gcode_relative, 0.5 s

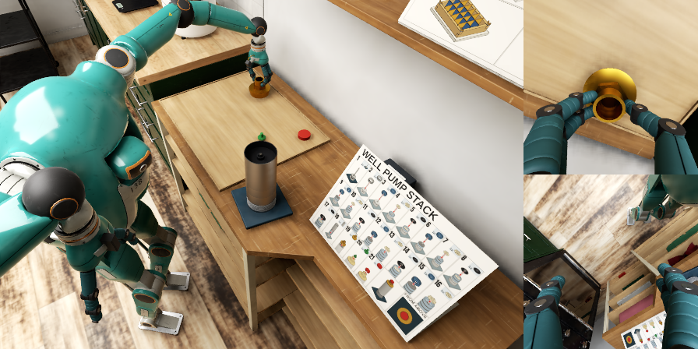R 254 -360 1135, 0 -1 -100, 0 100 -1, 126, tips 0 -75 146, 12 74 147, -12 74 147. L 410 673 874, 1 0 -100, -86 51 -1, 34, tips 0 25 145, 12 -26 147, -12 -26 147. Base. Camera 558 -613 1730, -7 66 -75, 99 10 -1

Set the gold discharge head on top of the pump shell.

T2 G91 G1 X-0.3 Y0.0 Z10.6 A0.0 B0.0 C0.0 S17.3
T2 M100 (thumb) 0.0 -9.4 -3.9
T2 M100 (index) 0.0 8.4 -2.9
T2 M100 (middle) 0.0 8.7 -3.2
